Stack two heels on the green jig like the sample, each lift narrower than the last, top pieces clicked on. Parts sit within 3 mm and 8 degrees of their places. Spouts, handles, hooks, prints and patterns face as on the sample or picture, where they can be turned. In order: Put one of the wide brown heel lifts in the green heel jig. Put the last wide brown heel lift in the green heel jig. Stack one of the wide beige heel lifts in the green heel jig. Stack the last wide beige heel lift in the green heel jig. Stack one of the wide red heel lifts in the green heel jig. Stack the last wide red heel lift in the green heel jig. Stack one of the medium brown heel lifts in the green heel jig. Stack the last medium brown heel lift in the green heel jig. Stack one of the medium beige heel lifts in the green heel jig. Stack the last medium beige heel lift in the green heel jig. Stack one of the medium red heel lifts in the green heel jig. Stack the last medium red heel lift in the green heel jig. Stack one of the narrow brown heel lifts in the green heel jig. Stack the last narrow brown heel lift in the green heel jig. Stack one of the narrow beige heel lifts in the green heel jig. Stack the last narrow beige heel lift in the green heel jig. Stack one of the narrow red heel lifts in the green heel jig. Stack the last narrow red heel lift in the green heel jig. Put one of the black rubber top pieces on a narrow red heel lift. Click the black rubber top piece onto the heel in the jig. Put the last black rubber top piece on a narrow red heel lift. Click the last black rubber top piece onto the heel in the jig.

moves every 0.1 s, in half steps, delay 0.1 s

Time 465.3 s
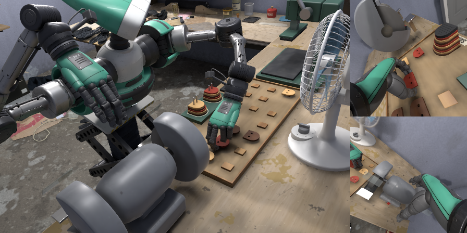C534 R452587390500600501579501439096t515488623i521606624m504606625r487607622l472604602e373598402 L519652432499600499562502579045t515487625i524428626m507425626r490460566l479461560e542603534

L500484500t501488499i499504499m500506499r500500498l500500498
L499468503t501482498i499505498m500508498r500500497l501500497
L501452513i499507498e499476512
L505442524t501484498i499509498m499508498r500500497l501499497e501472526
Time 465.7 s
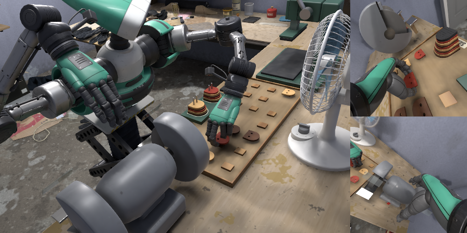C534 R452587390500600501579501439096t515488623i521606624m504606625r487607622l472604602e373598402 L519648433499600499562502578042t515485624i524428626m507427625r490460564l479461558e542602534

L502442548r500500497e506474546
L495454571l500500498e508480567
L487466587r500500497l500500498
L480474595
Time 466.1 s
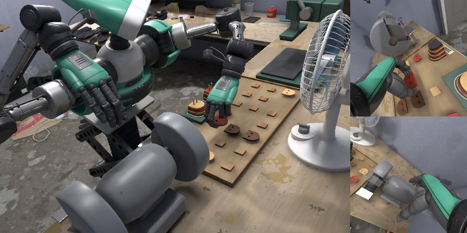C534 R452587390500600501579501439096t515488623i521606624m504606625r487607622l472604602e373598402 L518637447499600498562502579042t515485624i523429625m506428625r490460560l479460555e544596548

L470484597r500499497l500499498
L465488593
L464492585e493500580
L464494576r499499498l500499498e486496570
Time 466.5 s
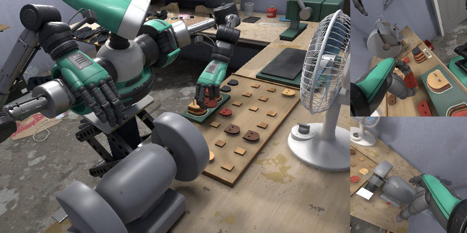C534 R452587390500600501579501439096t515488623i521606624m504606625r487607622l472604602e373598402 L513634464499600498562502579042t515485624i523429625m506428625r490459558l479459553e544597562

L470496555e490502551
L479498536
L490498518
Lr500498499
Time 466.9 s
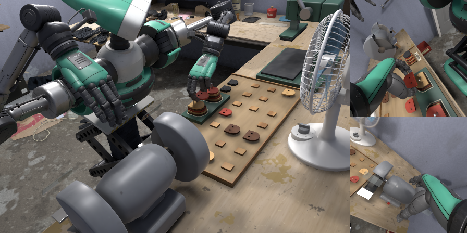C534 R452587390500600501579501439096t515488623i521606624m504606625r487607622l472604602e374598402 L507633474499600498562502579042t515485624i523429625m506428625r490458556l478459551e541597573

hold
hold
L482502508495498494500
L466504518492496486500
L473504517493496490500
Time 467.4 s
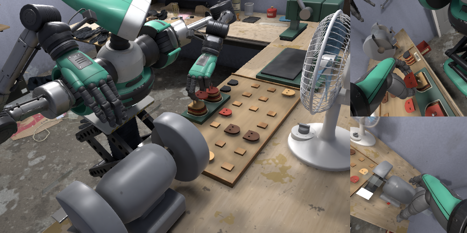C534 R452587390500600501579501439096t515488623i521606624m504606625r487607622l472604602e374598402 L506633475500600497562502579042t515485624i523429625m506428625r490457556l478458551e541597575

L488504508
L500508500500500500500
L502516499
L500532500
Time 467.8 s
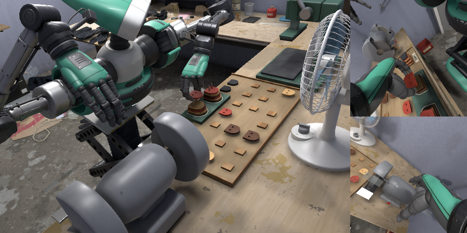C534 R452587390500600501579501439096t515488623i521606624m504606625r487607622l472604602e374598402 L503634477505600494560501580042t515485624i523429625m506428625r490457556l478458551e540597577

L498544501
L500532500
L500512500
hold
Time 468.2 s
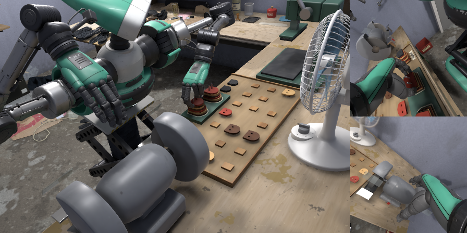C534 R452587390500600501579501439096t515488623i521606624m504606625r487607622l472604602e374598402 L503642477505600495560501580042t515485624i523429625m506428625r490457556l478458551e541600578

hold
L500500500t500492499i500504499m500504499
L500502500t501500500i500501500m500501500
L500504500t500501500i500499500m500499500
Lt500501500i500498500m500498500
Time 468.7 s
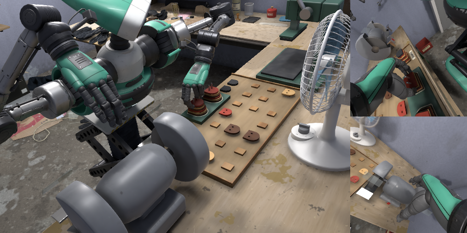C534 R452587390500600501579501439096t515488623i521606624m504606625r487607622l472604602e374598402 L503642477505600495560501580043t515486624i524428625m506427626r490457556l478458551e541600578

L500498500t500501500i500497500m500497500e499492503
L502492499t500502500i500497500m500497500
L510484489t500508500i500489500m500490500r500502504l500500502
L524482476t500507500i500488500m500489500l500501503
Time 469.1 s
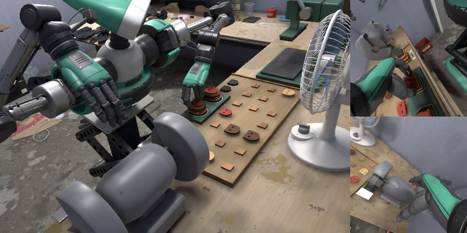C534 R452587390500600501579501439096t515488623i521606624m504606625r487607622l472604602e373598402 L503641477505600494560501580048t515488625i524425625m506425626r490457556l478459551e541599578

L547488454501500502500t500504500r500502507l501502506
L566500437i500496500r500500504l500501504
L576512426502502504500t500499500r500500503l500500502e515502436
L577518423502502505500t500499500r500500502l500500502e512504426
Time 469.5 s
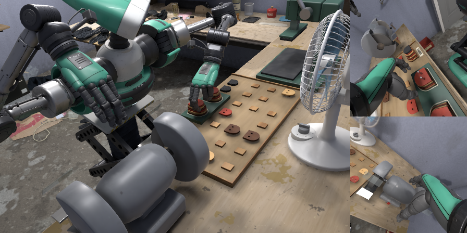C534 R452587390500600501579501439096t515488623i521606624m504606625r487607622l472604602e373598402 L512640468504600495560502580065t515494625i524414625m506414626r490459562l479460556e543599570

L571522426502502505500r500500502e510510425
L563524431502500505500r500500502e506514431
L547522450502500504500r500500502l500500502
L531516466501500502500
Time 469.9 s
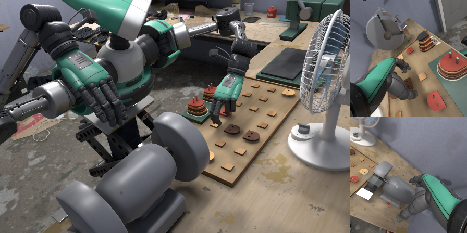C534 R452587390500600501579501439096t515488623i521606624m504606625r487607622l472604602e374598402 L528645451499600498561502579064t515493625i524414626m506414626r490459564l478460558e545601552

L515506484r500501501
Lr500501501l501501501
hold
hold
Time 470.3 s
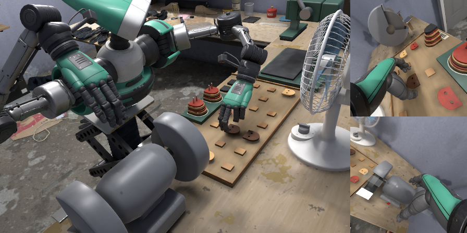C534 R452587390500600501579501439096t515488623i521606624m504606625r487607622l472604602e373598402 L531646448498600498562502579064t515493625i524414626m506414626r490460566l478460559e545602549

L499514498t500498500i500502500m500503500
L498528496500502500500t500495500i500504500m500505500
L499530498i500504500
L500520500t500496500i500505500m500505500
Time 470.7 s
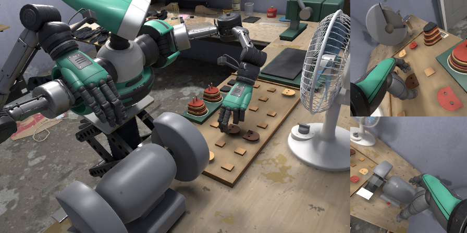C534 R452587390500600501579501439096t515488623i521606624m504606625r487607622l472604602e373598402 L531649448498600498562502578061t515491625i524415626m506416626r490460566l479461560e545604549

L500510500t500496500i500505500m500505500
Lt500496500i500505500m500505500
L500500500t500496500i500505500m500506500
Lt500496500i500505500m500506500
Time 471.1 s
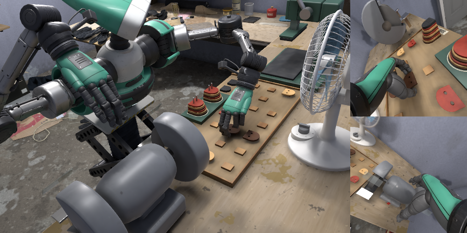C534 R452587390500600501579501439096t515488623i521606624m504606625r487607622l472604602e373598402 L531652448498600498562502578049t515486625i524421626m506422626r490460566l479461560e545605549

Lt500496500i500505500m500506500
Lt500496500i500506500m501506500
Lt500501500i500506500m501500500
Lt500499500i500501500m500502499
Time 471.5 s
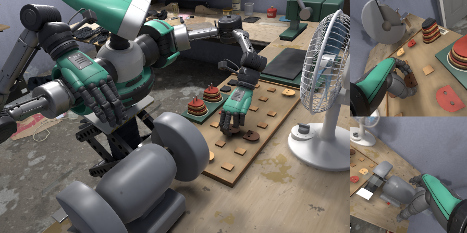C534 R452587390500600501579501439096t515488623i521606624m504606625r487607622l472604602e373598402 L531652448498600498562502578042t515484625i524427626m506427626r490460566l479461560e545605549

Lt500492499i500502499m500504498r500500499l500500499
L500498500t501486498i499503499m500507498r500500497l500500497
L500484500t501482497i499506499m500508498l501500497
L497468503t501484497r500500497
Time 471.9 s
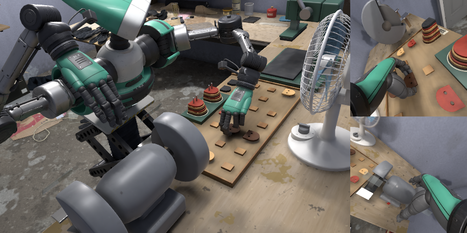C534 R452587390500600501579501439096t515488623i521606624m504606625r487607622l472604602e373598402 L531652448498600498562502578040t515483624i524428625m507428625r490460564l479461558e545605549

L491452513t501484497i499508498m499509497r500500497l501499497e497474512
L484446527
L469448547r500500497
L449456563m500509498r500500497l500500498
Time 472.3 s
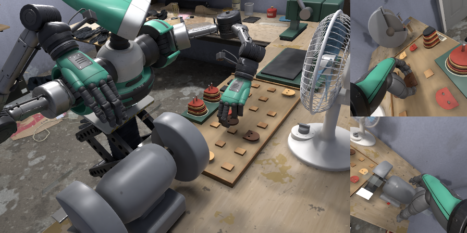C534 R452587390500600501579501439096t515488623i521606624m504606625r487607622l472604602e373598402 L529642451499600498562502578039t515483624i523429625m506428625r490460561l479460555e545600554

L438466572e493486567
L434472572i500507499r500499497l500500498e490484564
L435478569
L440484561503498501500
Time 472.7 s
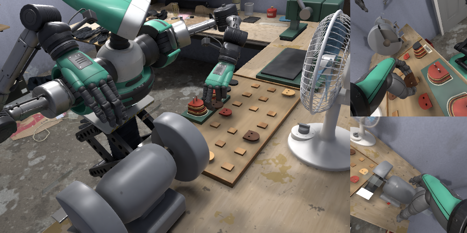C534 R452587390500600501579501439096t515488623i521606624m504606625r487607622l472604602e373598402 L517636464499600498562503578039t515483624i523429625m506429626r490460559l479460553e543598565

L456490544r499499499l500499499
L471494529
L486498513
L495498504r500499499l500499499
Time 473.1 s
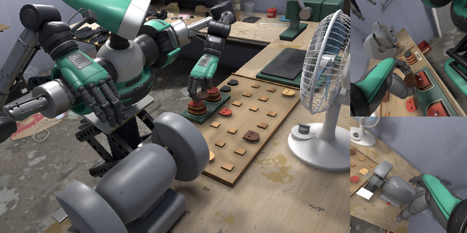C534 R452587390500600501579501439096t515488623i521606624m504606625r487607622l472604602e373598402 L508633474499600498561502579039t515483624i524429625m506428626r490459557l479459552e542598574

hold
L500500500
L496500502
L484500509500502500500
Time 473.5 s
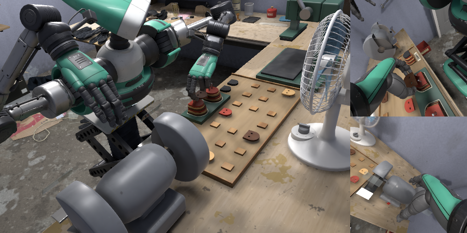C534 R452587390500600501579501439096t515488623i521606624m504606625r487607622l472604602e373598402 L507633475498600499561502579039t515483624i524429625m506428626r490458556l478458551e541598574

L473502517
L478504514
L490506507
L498508501
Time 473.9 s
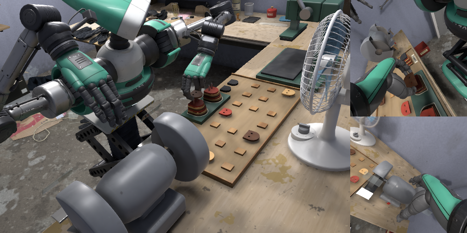C534 R452587390500600501579501439096t515488623i521606624m504606625r487607622l472604602e373598402 L503634477498600499562502578039t515483624i524429625m506428626r490458556l478458551e541598575

L502514499e497496503
L502526499
L500534500
L498524501
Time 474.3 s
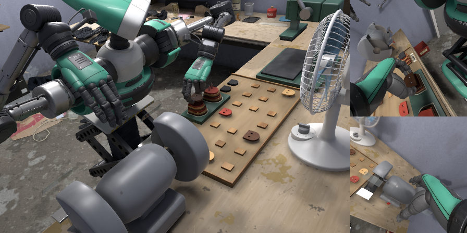C534 R452587390500600501579501439096t515488623i521606624m504606625r487607622l472604602e373598402 L503638477498600499562502578039t515483624i524429625m506428626r490458556l478458551e541598576

hold
L500500500
hold
Lt500488498i499505499m500507498r500499500
L500502500t500496500i500502500m500502500
Lt500501500i500499500m500499500r500501500
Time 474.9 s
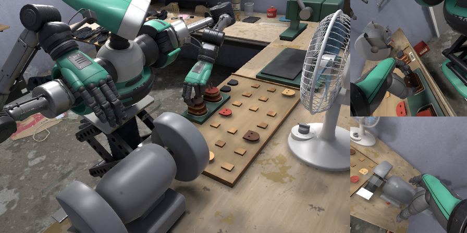C534 R452587390500600501579501439096t515488623i521606624m504606625r487607622l472604602e373598402 L503640477498600499562502578040t515483624i524429625m507428626r490458556l478458551e541599576

L500502500t500501500m500499500r500501500
Lt500501500i500498500m500498500
L500498500t500502500i500497500m500498500
L502492499t500505500i500493500m500492500r500500501l500501501
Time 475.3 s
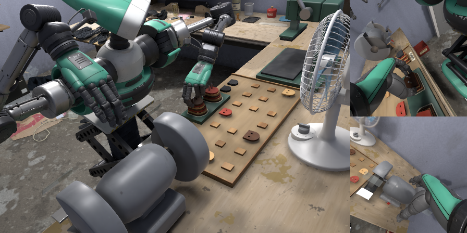C534 R452587390500600501579501439096t515488623i521606624m504606625r487607622l472604602e373598402 L503641477498600499562502578044t515485624i524427625m507426626r490458556l478458551e541599576

L509486491t500510500i500488500m500487499r500502503l501503503
L521484479t500507500r500501506l501502505
L542488461t500503500r500501504
L559496447m500499500r500500503
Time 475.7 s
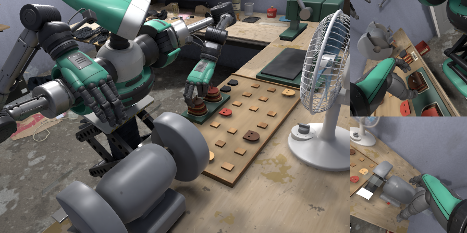C534 R452587390500600501579501439096t515488623i521606624m504606625r487607622l472604602e373598402 L508638473498600499562502578064t515493625i524415626m507414625r490460561l479461555e542599572

L568504436r500500502l500500502e511498447
L572510432r500500502e509498443
L572514432r500500502l500500502e508502435
L571518430r500500502e506508431
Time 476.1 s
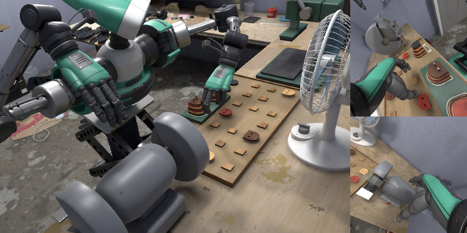C534 R452587390500600501579501439096t515488623i521606624m504606625r487607622l472604602e373598402 L523640459498600499562502578063t515493624i524415626m507414625r490460563l478461557e544599559

L573518429r500500502l500500502e503514430
L572520432r500500502e499512430
L565520435
L557518443
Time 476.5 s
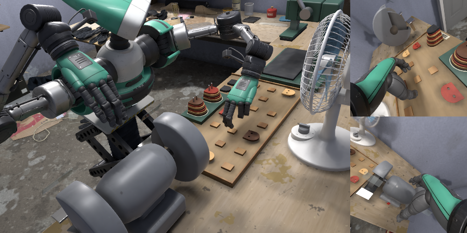C534 R452587390500600501579501439096t515488623i521606624m504606625r487607622l472604602e373598402 L538644444498600499562502578063t515493624i524415626m507414625r490460566l478461559e544602544

L542516457
L527510472
L514504487
hold
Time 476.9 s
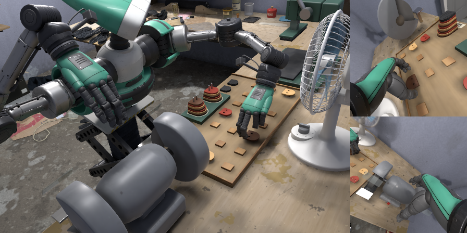C534 R452587390500600501579501439096t515488623i521606624m504606625r487607622l472604602e373598402 L544646438498600499562502578063t515493624i524415626m507414625r490460566l478461559e543604536

hold
hold
L499516498t500498500i500503500m500503500
L499528498t500495500i500505500m500505500
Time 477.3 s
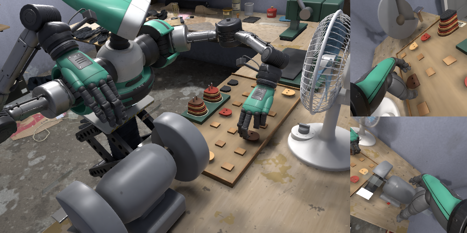C534 R452587390500600501579501439096t515488623i521606624m504606625r487607622l472604602e373598402 L544647437499600499562502578063t515493624i524415626m507414625r490460566l478461559e543604536

L499530498m500505500
L502518499t500496500i500505500m500505500
L500510500t500496500i500505500m500505500e500498500
Lt500496500i500505500m500505500
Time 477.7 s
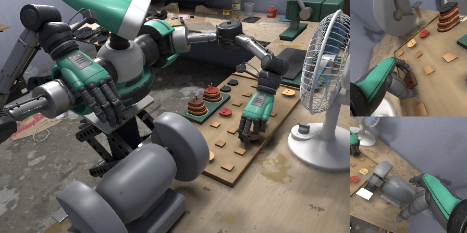C534 R452587390500600501579501439096t515488623i521606624m504606625r487607622l472604602e373598402 L544652437499600499562502578053t515488624i524420626m507420625r490460566l478461559e543607536

Lt500496500i500505500m500505500
L500500500t500496500i500505500m500505500
Lt500496500i500506500m500505500
Lt500499500i500506500m500505500
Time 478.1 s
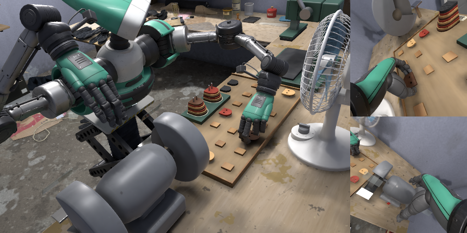C534 R452587390500600501579501439096t515488623i521606624m504606625r487607622l472604602e373598402 L544652437499600499562502578043t515484625i524426626m507426625r490460566l478461559e543606536

Lt500497500i499501500m500501500
Lt501491499i499502499m500503499r500500499l501500499
Lt501484497i499504498m500504498r500500497l501500497
L500496500t501484497i499506498m499506497
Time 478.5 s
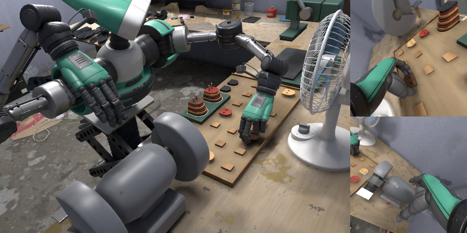C534 R452587390500600501579501439096t515488623i521606624m504606625r487607622l472604602e373598402 L544652437499600499562502578040t515483624i524428625m507427625r490460565l479461558e543606536

L500482500t501484498i499509499m499508498r500500497
L499464503t501486498i499509499r500500497l501499498
L493444514l501499498
L488432527t501485497r500500497l501499498
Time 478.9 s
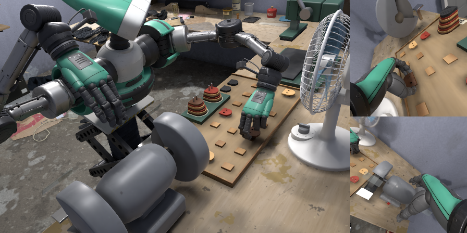C534 R452587390500600501579501439096t515488623i521606624m504606625r487607622l472604602e373598402 L544647437499600499562502578039t515482625i523428626m506428625r490460562l479460556e543605536

L480434553r500500497l500500498e505468555
L471450577e507474583
L465466593t500485497r500499497l500500498e506486599
L464478600e501498603
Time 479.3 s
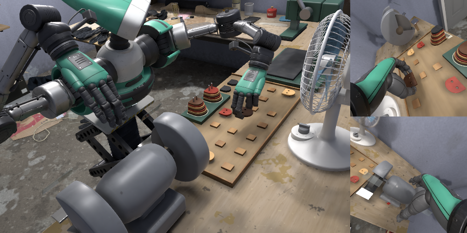C534 R452587390500600501579501439096t515488623i521606624m504606625r487607622l472604602e373598402 L539635450499600499562502579039t515482624i524428626m506428625r491460559l479460553e544599547

L463486603e495502604
L462492603r499499499l500499499e488508600
L459498602501500502500e481514603
L461500602e474516602
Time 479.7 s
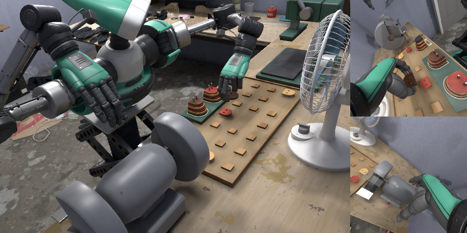C534 R452587390500600501579501439096t515488623i521606624m504606625r487607622l472604602e373598402 L530633474499600498562502579039t514482624i523428626m506428625r490459557l479459552e542600574

L463502598r500498499l500499499
L467502587503500501500
L475500566
L482502543
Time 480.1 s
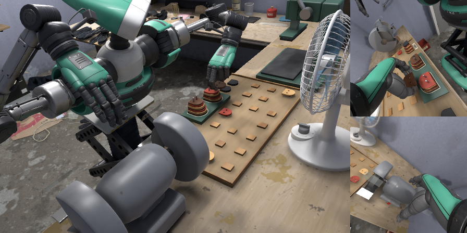C534 R452587390500600501579501439096t515488623i521606624m504606625r487607622l472604602e373598402 L524633490499600498562502579039t514482624i523428626m506428625r490457556l478458551e537603588

L492502521
hold
hold
hold
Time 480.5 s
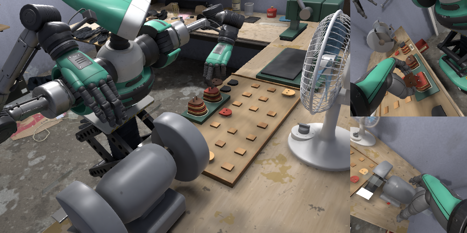C534 R452587390500600501579501439096t515488623i521606624m504606625r487607622l472604602e373598402 L523633494499600499562502579039t514482624i523428626m506428625r490457556l478458551e534605593

L483500510
L470502520
L474504516
L490506507
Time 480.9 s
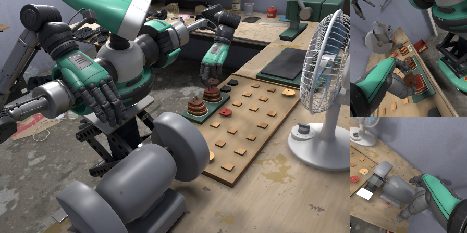C534 R452587390500600501579501439096t515488623i521606624m504606625r487607622l472604602e374598402 L519633497499600499562502579039t514482624i523428626m506428625r490457556l478458551e533606595

L498508501
L502514499
L502526499
L500534500
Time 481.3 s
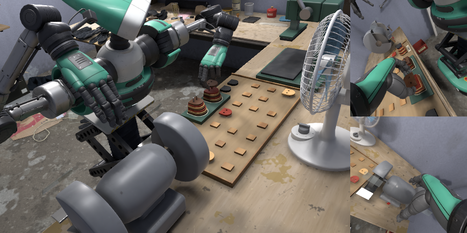C534 R452587390500600501579501439096t515488623i521606624m504606625r487607622l472604602e373598402 L518637497498600499562502579039t514482624i523428626m506428625r490457556l478458551e532607596

L498524501
hold
L500500500
hold
Lt501488498i500506499m500506498
L500502500t500496500i500502500m500502500
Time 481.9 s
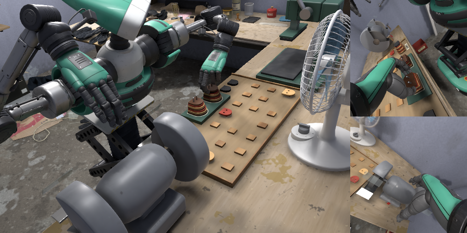C534 R452587390500600501579501439096t515488623i521606624m504606625r487607622l472604602e373598402 L518640497498600499562502579040t514483624i524428626m506428625r490457556l478458551e532608597

L500504500t500501500i500499500m500499500
Lt500501500i500499500
Lt500501500i500498500m500498500
L500498500t500502500i500497500m500497500
